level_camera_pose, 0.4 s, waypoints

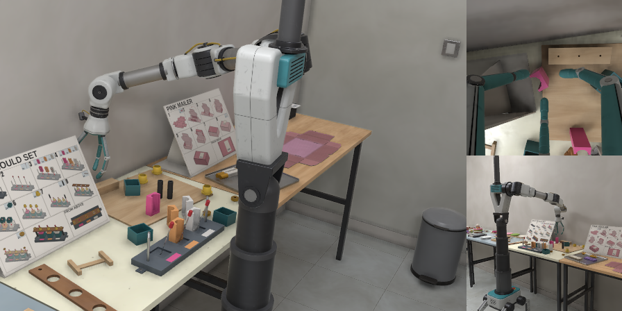R -416 778 1806, -13 99 1, 91 12 39, 60, tips 0 -36 199, 31 19 199, -31 18 200. Base. Camera 1705, 3 35 94, 100 -9 0
R396694702487599501591512539060t500500500i500500500m500500500 B500500500

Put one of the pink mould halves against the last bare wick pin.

R396700702486599501591512539060
